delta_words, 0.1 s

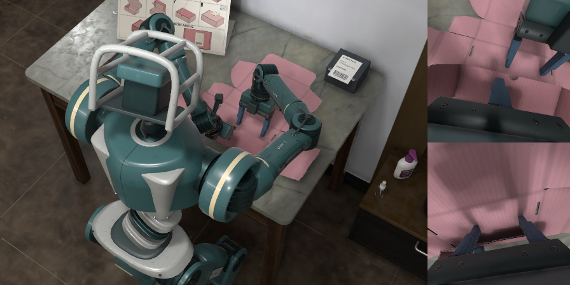R 103 1551 1161, -20 93 -30, 83 0 -56, 83. L 18 1535 1147, 32 80 50, 83 1 -56, 0. Base. Camera 1569, -1 82 58, 100 1 0

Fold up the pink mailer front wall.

R down 9 near 2 tipnear 1 open 1 L right 2 down 6 away 5 tipaway 0 B500500500
